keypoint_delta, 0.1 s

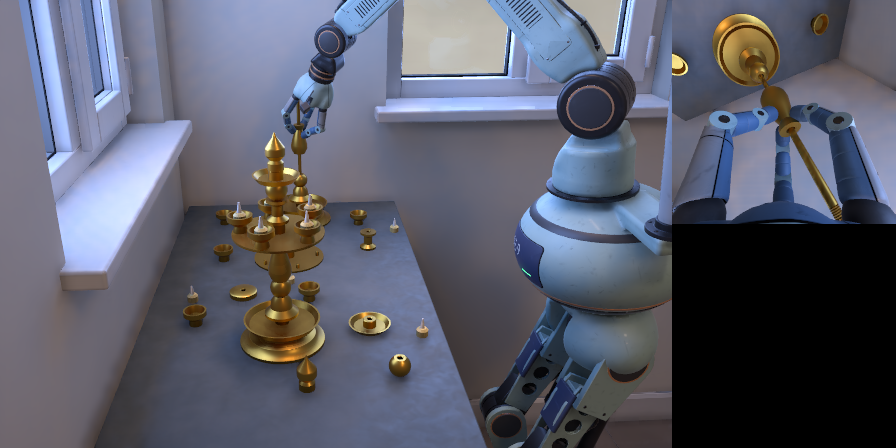R -87 416 1555, -34 88 32, -67 -47 58, 17, tips 0 -17 144, 14 8 145, -16 7 144. Base. Camera 648, 0 39 92, 100 1 0

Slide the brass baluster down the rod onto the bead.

R501533501488493509508507492t499503499i490494494m512497494 B500500500
